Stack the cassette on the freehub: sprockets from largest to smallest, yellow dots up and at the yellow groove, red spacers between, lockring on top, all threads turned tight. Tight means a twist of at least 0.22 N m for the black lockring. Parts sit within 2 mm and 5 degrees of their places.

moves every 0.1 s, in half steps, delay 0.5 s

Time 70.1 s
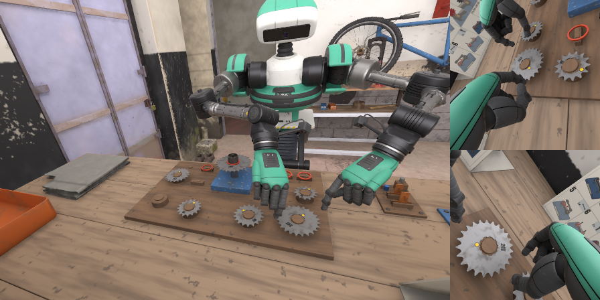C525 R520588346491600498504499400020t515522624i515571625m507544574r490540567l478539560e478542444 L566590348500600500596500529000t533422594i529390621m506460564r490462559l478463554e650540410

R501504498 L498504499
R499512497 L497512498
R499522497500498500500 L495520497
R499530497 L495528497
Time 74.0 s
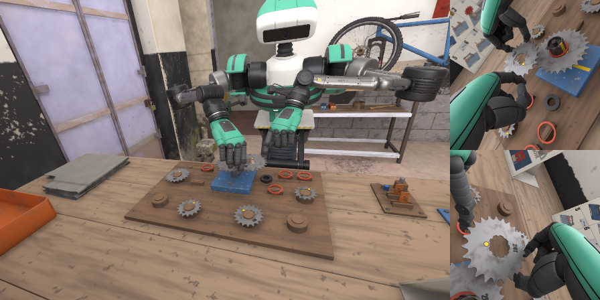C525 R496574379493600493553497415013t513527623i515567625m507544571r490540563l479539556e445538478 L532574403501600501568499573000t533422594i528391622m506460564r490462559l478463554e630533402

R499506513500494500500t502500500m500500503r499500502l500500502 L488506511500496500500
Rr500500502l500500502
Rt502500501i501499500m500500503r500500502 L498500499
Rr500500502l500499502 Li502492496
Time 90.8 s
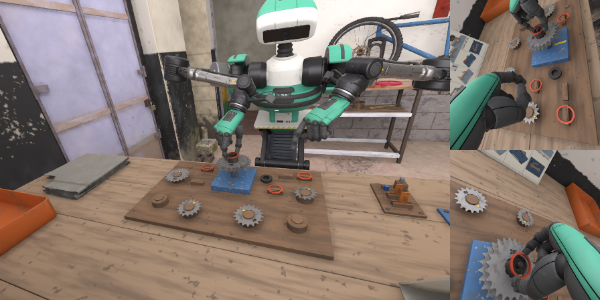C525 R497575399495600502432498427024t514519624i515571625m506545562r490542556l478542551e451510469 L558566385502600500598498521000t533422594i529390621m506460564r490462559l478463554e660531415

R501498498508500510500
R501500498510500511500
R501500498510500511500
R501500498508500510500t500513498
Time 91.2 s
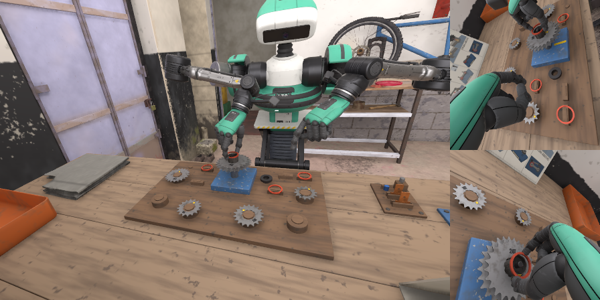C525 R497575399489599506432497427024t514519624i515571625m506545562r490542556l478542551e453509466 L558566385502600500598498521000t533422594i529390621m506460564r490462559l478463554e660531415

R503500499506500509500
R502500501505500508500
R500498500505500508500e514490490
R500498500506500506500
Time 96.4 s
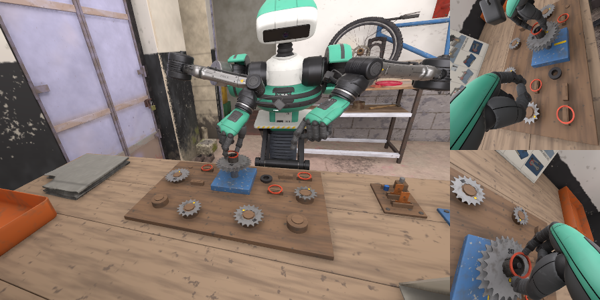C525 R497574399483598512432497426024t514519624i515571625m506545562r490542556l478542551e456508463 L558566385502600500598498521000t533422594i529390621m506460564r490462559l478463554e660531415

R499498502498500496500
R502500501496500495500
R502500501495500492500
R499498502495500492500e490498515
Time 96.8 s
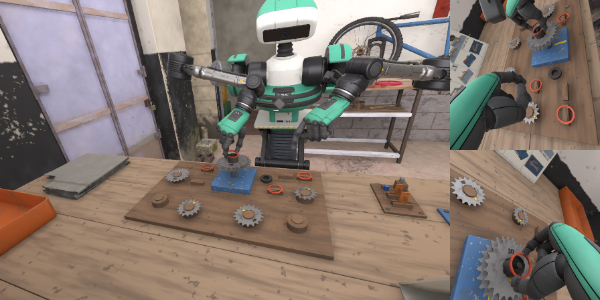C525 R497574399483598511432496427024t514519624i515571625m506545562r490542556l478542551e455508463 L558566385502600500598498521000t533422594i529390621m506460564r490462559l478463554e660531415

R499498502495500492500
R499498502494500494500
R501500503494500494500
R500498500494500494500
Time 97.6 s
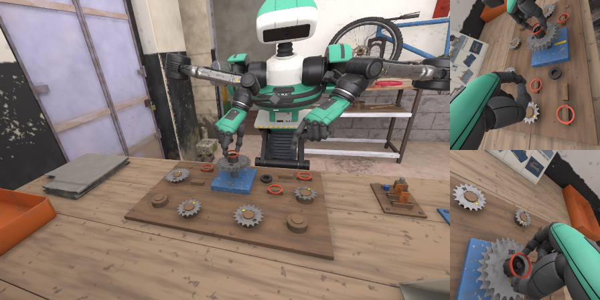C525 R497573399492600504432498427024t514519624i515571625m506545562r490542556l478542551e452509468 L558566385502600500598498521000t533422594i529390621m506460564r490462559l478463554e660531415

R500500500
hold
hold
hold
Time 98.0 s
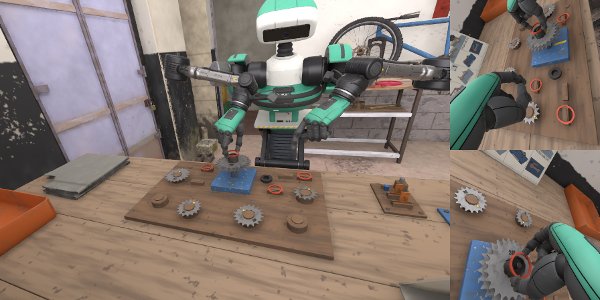C525 R498573399495600502432498427024t514519624i515571625m506545562r490542556l478542551e451510469 L558566385502600500598498521000t533422594i529390621m506460564r490462559l478463554e660531415

R499502502498500499500
R499506502498500496500
R499508502
R500506500
R502504501
hold
R499500502
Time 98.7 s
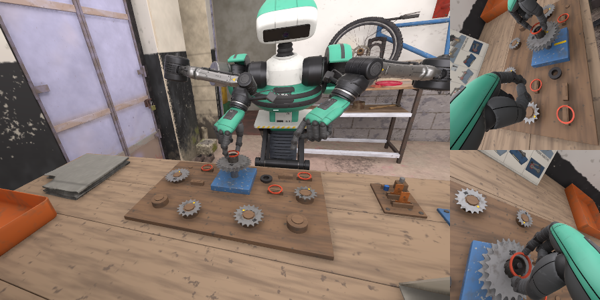C525 R497574399496600501432498427024t514519624i515571625m506545562r490542556l478542551e450510470 L558566385502600500598498521000t533422594i529390621m506460564r490462559l478463554e660531415

R497500501
R497500498
R500500496
R504500498
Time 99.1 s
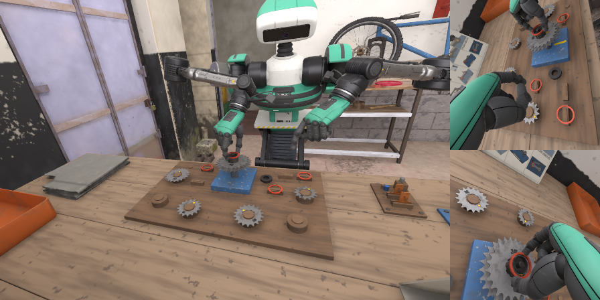C525 R498575399497600501432498427024t514519624i515571625m506545562r490542556l478542551e450511470 L558566385502600500598498521000t533422594i529390621m506460564r490462559l478463554e660531415

R504500500
R502500504t503512498
R500500504
R498500503
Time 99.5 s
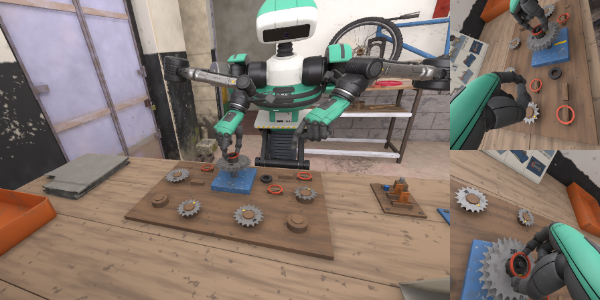C525 R497575399497600501432499427024t514519624i515571625m506545562r490542556l478542551e450511470 L558566385502600500598498521000t533422594i529390621m506460564r490462559l478463554e660531415

R497500501
R498502499
R501502498t500512498
hold
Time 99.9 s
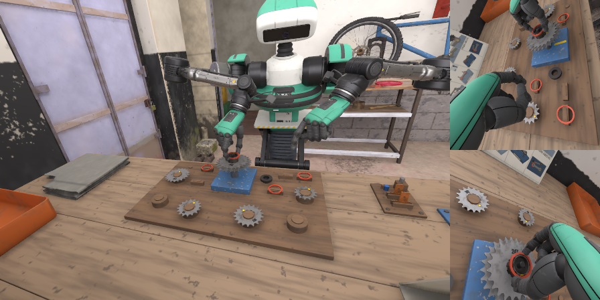C525 R498575399497600501432498427024t515519624i515571625m506545562r490542556l478542551e450511470 L558566385502600500598498521000t533422594i529390621m506460564r490462559l478463554e660531415

hold
hold
R500502500
R500504500
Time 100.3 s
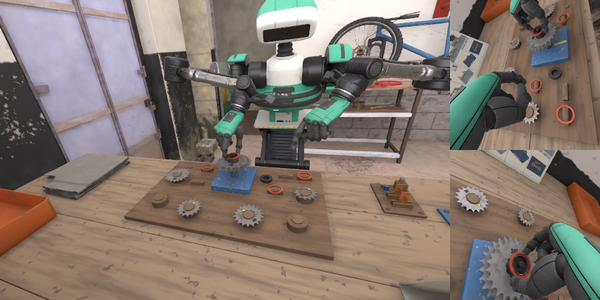C525 R497576399497600501432498427024t516519624i515571625m506545562r490542556l478542551e450511470 L558566385502600500598498521000t533422594i529390621m506460564r490462559l478463554e660531415

R500506500
R500508500
R500508500
R500506500t500509499i502491498
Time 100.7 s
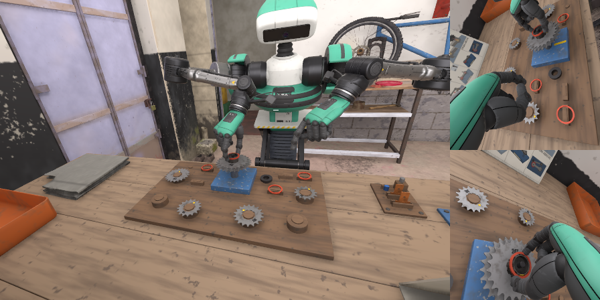C525 R498576399497600501432498427024t515519624i515571625m506545562r490542556l478542551e450511470 L558566385502600500598498521000t533422594i529390621m506460564r490462559l478463554e660531415

Rt500503500i501497500
Rt500499500i500501500
Ri499502500
Rt500498500i499502500
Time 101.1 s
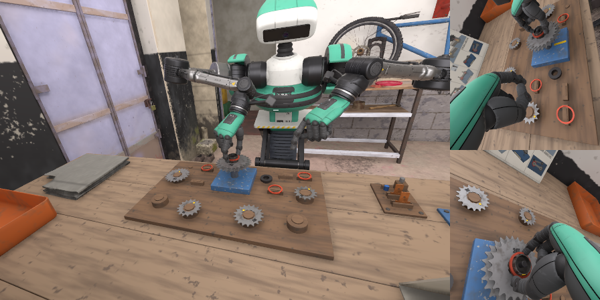C525 R497577399497600501432499427024t515519624i515571625m506545562r490542556l478542551e450512470 L558566385502600500598498521000t533422594i529390621m506460564r490462559l478463554e660531415

Ri500502500
Rt500495500i500506500m500499502r500499501l500499501
Rt500497500m500499506r500497503l500499504
Rt500499500r500498506l500499503
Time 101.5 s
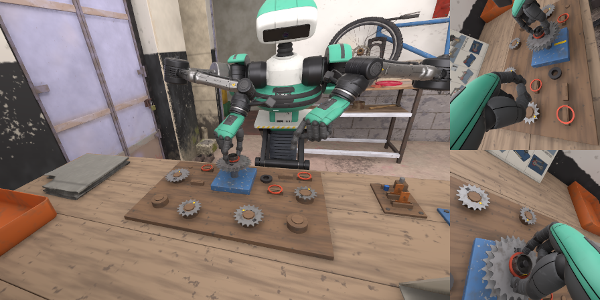C525 R497578399497600501432498427027t514517624i515573626m506545562r490542556l478542551e450512470 L558566385502600500598498521000t533422594i529390621m506460564r490462559l478463554e660531415

Rt501501500m500500506l501498503
Ri501500500m500500506l501498503
Rr500500502l501499503
Rm500500503r500500502
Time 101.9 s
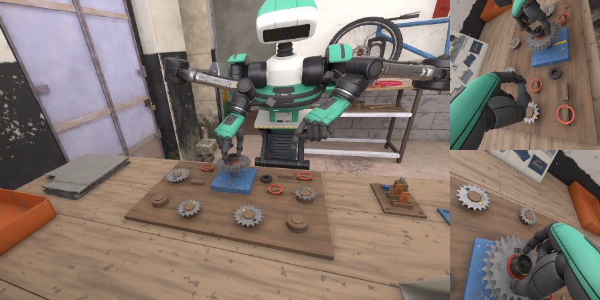C525 R497578399497600501432498427033t514513624i514578626m506544565r490541558l478541553e450512470 L558566385502600500598498521000t533422594i529390621m506460564r490462559l478463554e660531415

Rr500500502l501500502
Rr500500502
Rr500500502
R499492502l500501501 L491496504
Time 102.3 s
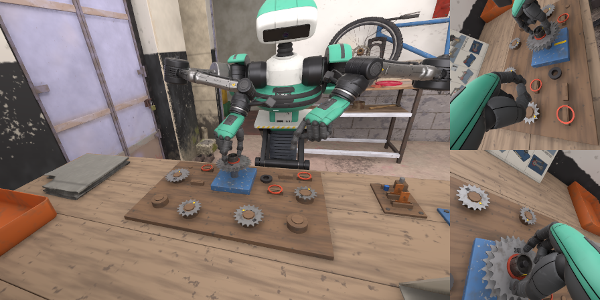C525 R497578399497600501432498427032t515514624i515579626m506544573r490540563l479539557e450512470 L558566385502600500598498521000t533422594i529390621m506460564r490462559l478463554e660531415

R497482501502498501500 L480494509
R486474503502494501500 L460494515
R471472505501486503500e481488538 L444496521
R450480508501478503500e470496562 L423500527
R433492512501472503500e464510575 L407502534
R425506514501468503500e461524587 L400512538
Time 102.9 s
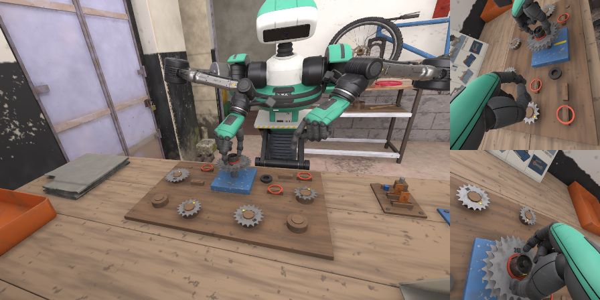C525 R497577399497600501432498427032t515514624i515579626m506544574r490540566l479539559e450512470 L557566385502600500598498521000t533422594i529390621m506460564r490462559l478463554e658531414

R421506512500466504500 L396506536e412494467
R421514512500466504500 L398512537e406496473
R423516513500466504500t500503500i500497500 L398512537e404496479
R422520514500466504500t500505500i500495500 L400518538e403502485
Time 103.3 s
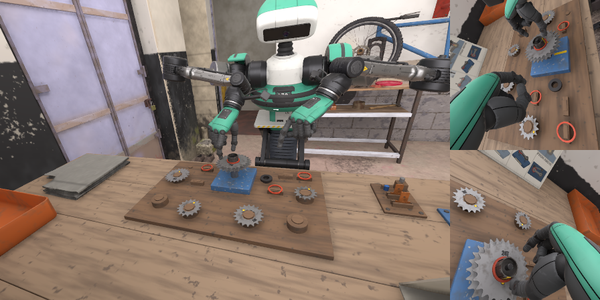C525 R490572400495600501441498419032t515514624i515579626m506544574r490540566l479539560e445511481 L545566390502600500598498521000t533422594i529390621m506460564r490462559l478463554e647531407

R420522513500466504500t500505500i500495500 L399520535e403504493
R420522511501466506500t500505500i500495500 L399522535e403506500
R421524512501466506500t500501500i500499500 L399526535e403506507
R423526513500466504500t500504499i500495499r500500499 L402530535
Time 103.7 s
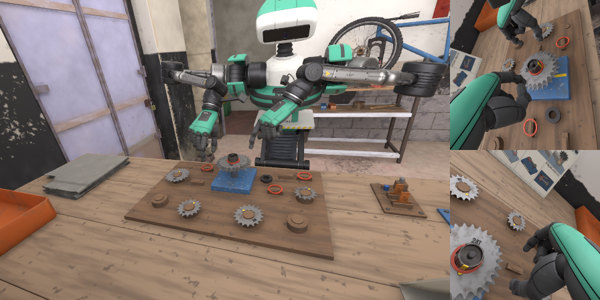C525 R474574402492600500461497408032t515514624i515579626m506544574r490540566l479539560e439517498 L524568397502600501598498521000t533422594i529390621m506460564r490462559l478463554e628530401

R422528514500466504500t500501500i500498500r500501500 L405534534
R426526512500468504500t500502500i500497500 L410542533
R431524511500470504500t500506499i500493499m500500498r500500498l500500498 L420546529
R444524509500476504500t500501500i500501500m500500501r500499500l500499500 L438548522
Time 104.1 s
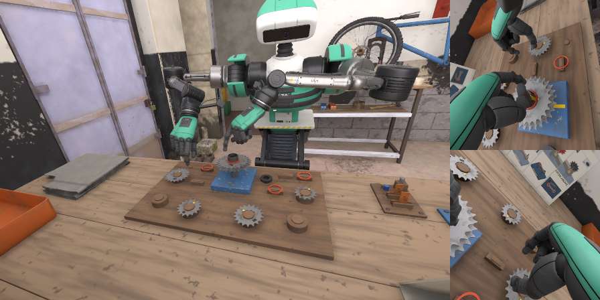C525 R458579405489599498485497401023t515520624i515573626m506544574r490540566l479539560e438523511 L503572404503600501598497521000t533422594i529390621m506460564r490462559l478463554e607531401

R455520507500480504500m500500501r500500501 L458546514
R471516505500486504500 L477540507e481514511
R482512503501490503500t500498500 L492528502
R492506502 L498514499
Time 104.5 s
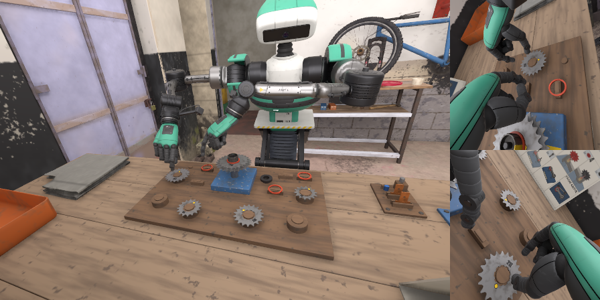C525 R442585407487599496507497400020t515522624i516570625m506544574r490541566l479539559e438526517 L484580411503600501598497521000t533422594i529390621m506460564r490462559l478463554e589534406

hold
hold
hold
R503508499 L501508498
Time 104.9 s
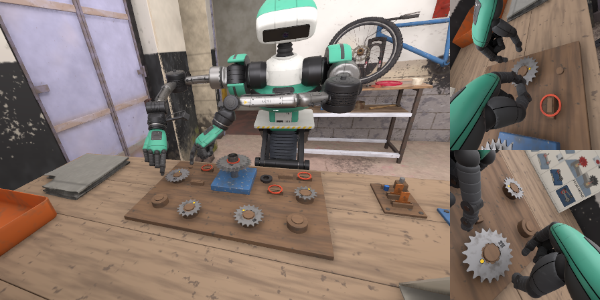C525 R434589409485599494520497402019t515523624i516571625m506544574r490540566l478539559e438527518 L476588414502600500598498521000t533422594i529390621m506460564r490462559l478463554e583538409

R506518499 L502518497
R506528499 L500528496
R504530498 L500530496
R501526498 L501526498
R502520501 L500518500
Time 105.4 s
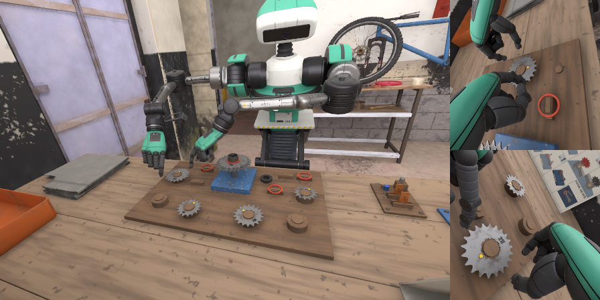C525 R433589409485599494521497402020t515522624i516571625m506544574r490540566l478538559e438527517 L476589414502600500598498521000t533422594i529390621m506460564r490462559l478463554e583538409

R503510502 L497510501
R506502502 L493502500
R508498503 L491498499
R508498503 L491498499
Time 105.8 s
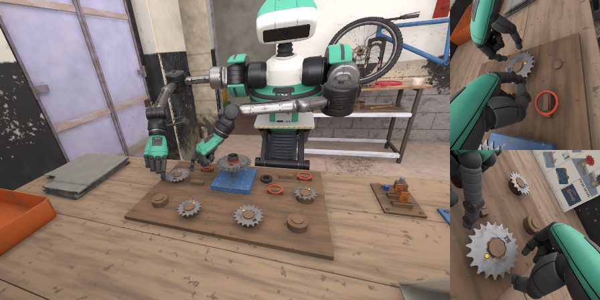C525 R434595408485599494521497402020t515522624i516571625m506544574r490540566l478538560e438527516 L476595413502600500598498521000t533422594i529390621m506460564r490462559l478463554e583541409

R506498502 L492498497
R506500502 L494500498
Li500496499
R504500500i500498500 L498500499i500495498
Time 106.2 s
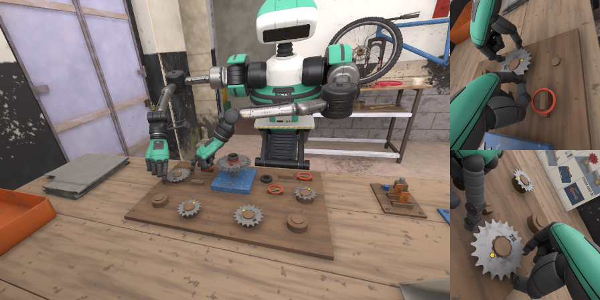C525 R435597408485599494521497402020t515522624i516571625m506544574r490540566l478538560e438527516 L475597413502600500598498521000t533422594i529390621m506460564r490462559l478463554e582542410

Rt501501501
hold
L498498499i500493497
R504494500i500497499 L500492500i500492497
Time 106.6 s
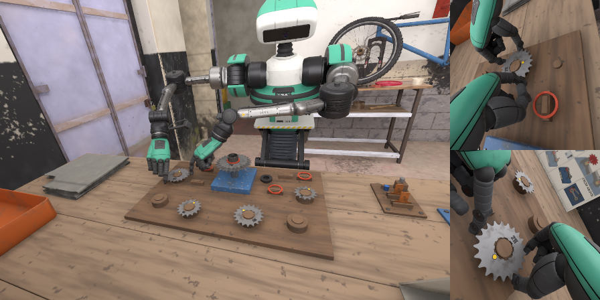C525 R436597409485599494521497402021t514522624i515573626m506544574r490540566l478538560e438527516 L474597413502600500598498521000t533422594i529394623m506460564r490462559l478463554e581542411

R504484500 L500484500i499491497
R510470499i501497499 L506470499
R517460499500502500500t502502499 L514458497502500501500i500491496
R534452495 L529450492502502501500i500491496e529474481
R548450492501504498500i501497500 L545448486500504500500i500490496
R564448489501504498500 L560446481500506500500
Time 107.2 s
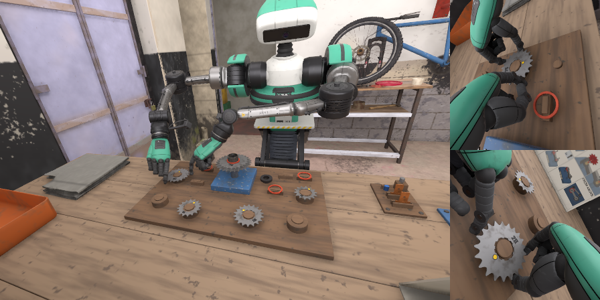C525 R436596409485599494521497402021t514522625i514572625m506544574r490540566l478538560e438527516 L474596412502600500598498521000t533422594i529394622m506460564r490462559l478463554e581541411

R577448487500506500500t503502500 L572448477500506500500
R585452485500506500500i502497500 L578450474500506500500i500491496
R590456486501508498500e499476468 L583454474501508498500e578480478
R591460484501508498500 L584458473501508498500e579480484
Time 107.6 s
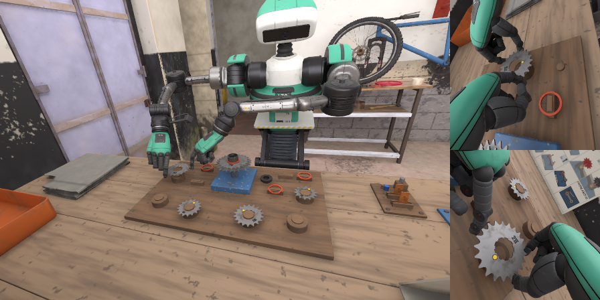C525 R439588408485599494520497402021t514522624i514572625m506544574r490540566l478538560e438527517 L478588412502600501598498519000t533422594i528392622m506460564r490462559l478463554e587537407

R592462485500508500500i501496500 L587462472501508498500i501491496
R595468485500506500500 L587466472501508498500
R593474484499506497500 L587472472501508498500
R588484485499506497500 L580482475501508498500i500491496
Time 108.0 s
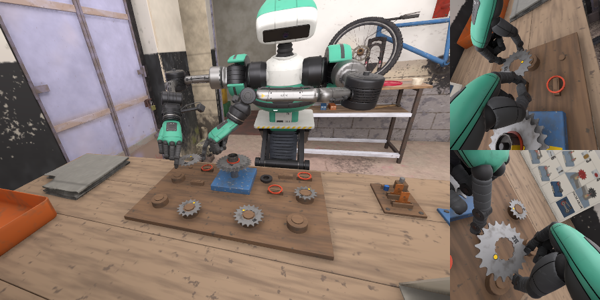C525 R453579405485599495515497401021t515522624i515572625m506544574r490540566l478538560e438524513 L493579407502600500599498515000t533422594i528391622m506460564r490462559l478463554e602534402

R580492487501506498500i501496499 L572492477501506498500
R565504491500506500500i501496499 L557502482500504500500e554500508
R549512493t503502500 L542510486500504500500
R533516497 L525516494
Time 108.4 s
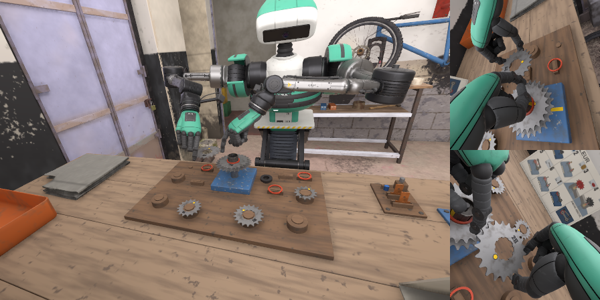C525 R471572402485599496509497400021t515522624i515572626m506544574r490540566l478538560e438518503 L510572402502600500600498509000t533422594i529391622m506460564r490462559l478463554e619532401

R517516499501500498500 L511516498
R510510499 L501510498
hold
Li500491496
